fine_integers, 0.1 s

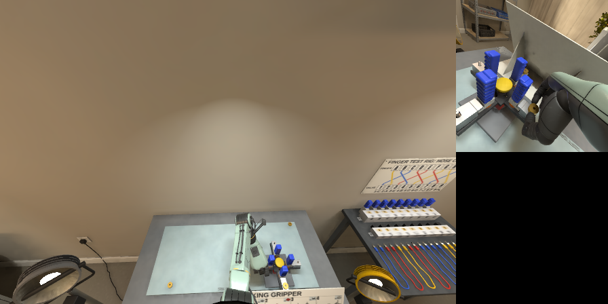R 461 -140 110, 6 -16 -98, -94 -34 0, 12, tips 22 34 129, 24 77 130, 8 54 89, -13 49 80. Base. Camera 117 6 1071, 80 5 -60, 7 -100 0
46078,-13968,11037,24796,-17423,2135,1247,2238,3375,12898,2395,7685,13030,826,5379,8908,-1345,4880,7955,0,0,0

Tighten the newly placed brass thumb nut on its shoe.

46068,-13970,11040,24806,-17439,2133,1323,1438,3376,12898,3095,7685,13030,825,5380,8920,-1342,4880,7880,9,-1,1
